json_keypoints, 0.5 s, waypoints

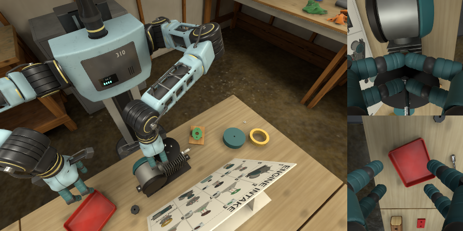R 411 -265 216, 0 1 -100, 100 0 0, 54, tips 18 -35 131, 19 35 131, -19 34 131, -19 -35 131. L 443 -35 179, -1 1 -100, -99 15 1, 0, tips 19 6 109, 19 -7 109, -19 -8 109, -19 8 109. Base. Camera 706 -87 723, -54 28 -79, 54 84 -7
{"right": {"points": [410.5, -265.3, 335.8, 374.1, -264.7, 215.7, 447.6, -264.6, 215.9], "thumb": [18.3, -34.9, 131.0], "index": [18.6, 34.9, 131.1], "middle": [-18.6, 34.5, 131.2], "ring": [-18.6, -34.7, 131.1]}, "left": {"points": [444.0, -35.5, 298.8, 433.1, -33.4, 178.9, 452.9, -36.3, 178.7], "thumb": [18.6, 6.3, 108.7], "index": [18.6, -6.8, 108.5], "middle": [-18.6, -8.3, 109.4], "ring": [-18.6, 8.2, 109.2]}, "base": [0.0, 0.0, 0.000]}

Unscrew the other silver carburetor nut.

{"right": {"points": [410.5, -264.9, 336.1, 373.9, -264.4, 216.0, 447.8, -264.3, 216.2], "thumb": [18.3, -35.1, 131.0], "index": [18.6, 35.3, 131.2], "middle": [-18.6, 34.9, 131.2], "ring": [-18.6, -35.1, 131.2]}, "left": {"points": [462.8, -25.9, 298.0, 457.0, -34.3, 178.0, 466.9, -16.9, 178.0], "thumb": [18.6, 5.3, 108.4], "index": [18.6, -5.9, 106.9], "middle": [-18.6, -4.2, 107.6], "ring": [-18.6, 6.2, 106.8]}}
